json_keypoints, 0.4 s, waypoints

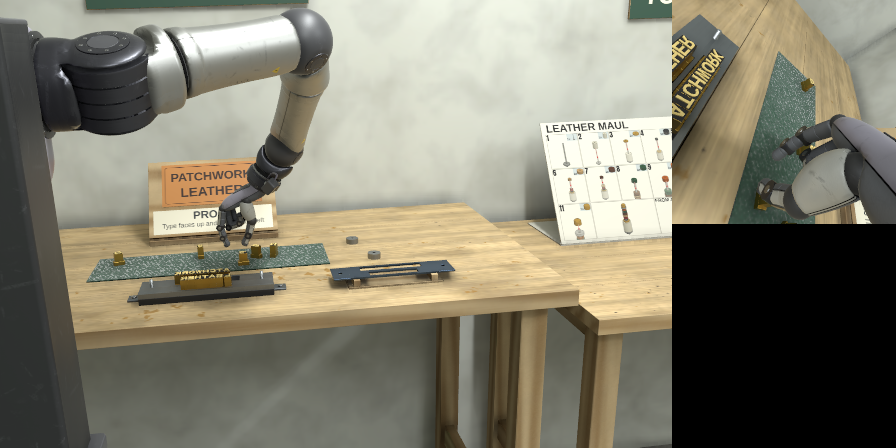R 470 -285 60, 0 -1 -100, 36 93 -1, 9, tips 13 28 103, 17 63 106, 5 38 53, -9 36 47. Base. Camera -750 -312 435, 95 -12 -28, -14 -99 -3
{"arm": {"points": [469.9, -284.3, 179.6, 464.8, -298.8, 59.7, 475.5, -271.5, 59.5], "thumb": [13.5, 28.3, 103.4], "index": [17.4, 62.6, 106.3], "middle": [5.2, 37.8, 52.8], "ring": [-9.0, 36.1, 47.1]}, "base": [0.0, 0.0, 0.000]}

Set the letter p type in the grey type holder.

{"arm": {"points": [501.9, -290.4, 178.3, 503.7, -304.7, 58.2, 501.7, -275.7, 58.3], "thumb": [13.6, 28.4, 103.4], "index": [16.7, 63.0, 106.3], "ring": [-9.1, 36.2, 47.1]}}
